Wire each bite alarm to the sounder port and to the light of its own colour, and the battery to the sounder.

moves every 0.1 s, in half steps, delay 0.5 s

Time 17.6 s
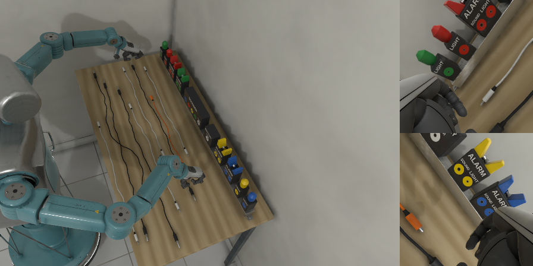C554 R531814406508598481592500540013t517527606i518566607m506543575e468753343 L449814594491598519408500460012t517472606i517434608m506456574e371752539

R500512500i501495500 L500512500i501505500
Ri500495500 Li500505500
Rt500501500i500496501 Lt500499500
Rt500502500i500496501 Lt500498500i500504500
Rt501499500i500499500 Lt500500499i500501500
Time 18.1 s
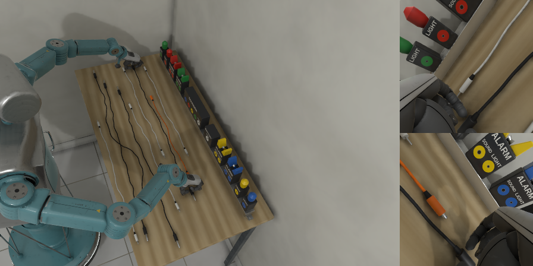C554 R531827406508598481592500540010t517529606i518565608m506543575e467759345 L449827594492598519408500460009t517471606i518436608m506456574e374758537

Rt501503498i501497498m500500498 Lt501497498i501503498m500500497
Rt501506497i501494497m500500497 Lt501494497i501506497
Rt501507496i501493497m500500497 Lt501493497m500500497
R500502500t501507497i501493497m500500497 L498502500t501493497i501507498m500500497
R500496500i501493497m500500497 L498496500m500500497
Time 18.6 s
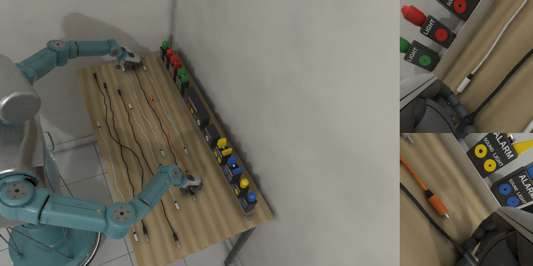C554 R532828406508598481592500540004t517533606i518559608m506543575e467760346 L449828594492598519409501460003t517467606i518441607m506456574e375759537

R500488498t500507497m500500497 L498488500i501508497m500500497
R500480498t500506498i501494498m500500497 L500480500t500494498i501507497m500500497
R500474500t500503499i501496499m500500497 L500474500t500497499i501504498m500500497
R498464500t500502499m500500497 L498462498t500498499i501503499m500500497
R496450496m500500497 L494446494500498500500m500500497
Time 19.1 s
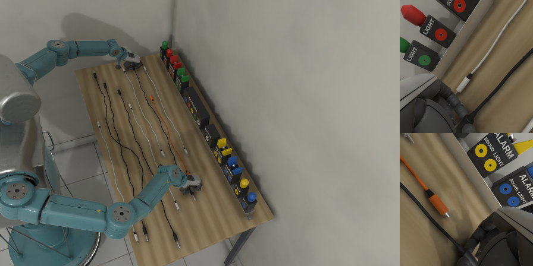C554 R532828406508598481592500540002t518534605i519558606m506544571e467760346 L449828594492598519408500460001t518466605i518442606m506456571e375759537

R489428489500498500500i500496498e504460470 L481420483m500499498e451454517
R479412477m500501498e503450456 L464406470500498500500i500504498
R464410462500498500500t500503499 L441410451498498500500t500497499
R449422449500496500500t500504498i501495497 L424426436498496500500t500496498i500505497m500500499
R436442436t500505498i501494497 L411446423t500495498i501506497
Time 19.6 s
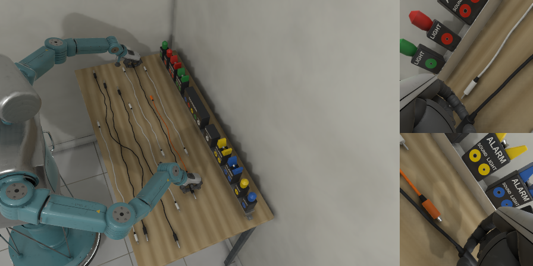C554 R531822406508598481592500540002t518534606i519558608m506544566e468758344 L449822594492598519408500460002t518466606i519442607m506456566e373756538

R425466424498496502500 L403470418498496502500t500494497i501507497
R421496420498496502500t501507497i502493497m500500499 L401496416498496502500t501493497
R423522422500496502500i502492496e451500413 L403518416t501492496i502508496
R430550430e449508423 L407542419498496500500m500499500
R438570438498498502500t501509496i501491495 L413564425t501491496i502509495e432480468
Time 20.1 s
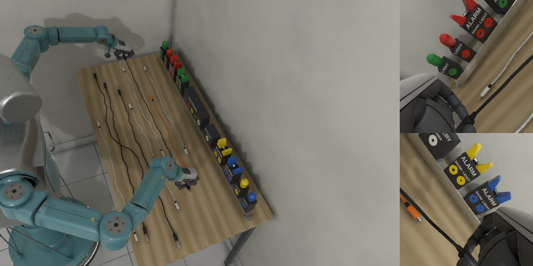C554 R524802398509598481591499542002t517534606i518558608m506545564e467747330 L438801584491598519409500458002t518466606i518442608m506455564e352745541

R453588453498496502500t501506498i500494497 L428586438498496502500e457494479
R466596466t501504499i500496499 L445598451
R481588479500498502500i500496498 L464594468t501493497i501507496
R489570491t500504498m500500501 L481578483t500496499i500505498
R496548496 L492554494i500504498
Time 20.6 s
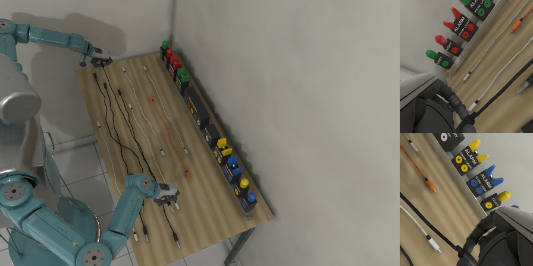C554 R505802379510598482589499545002t517534606i520557607m506545563e455746307 L412801563491598519411501455002t518466606i519443608m506455563e325736535

R498528500 L498532498
R500512500 L498514500t501496498
hold
Ri501495498 L500502500t501495498i501505498
Rt501505498i501494497 Li501506497
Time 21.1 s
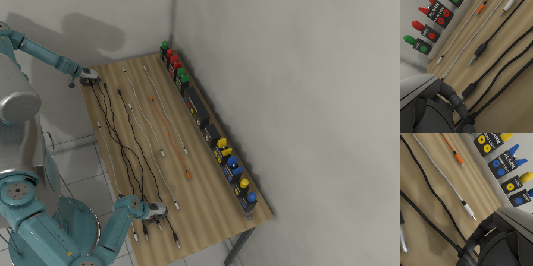C554 R496824371509598481588501547003t518534607i518558608m506545563e449753301 L400823552490598518412500453002t518466606i519443608m506455563e321737533

Rt501504498i501495498 Li501505498
Rt500501499i500498499 Lt500498499i500502499
Rt500499500i500501500 L500502500500500500500t500501500i500499500
Rt500498500 Lt500502500
R500502500500500498500t500497500i500502500 Lt500503500i500498500
Rt500497500i500503500 Lt500503500i500497500
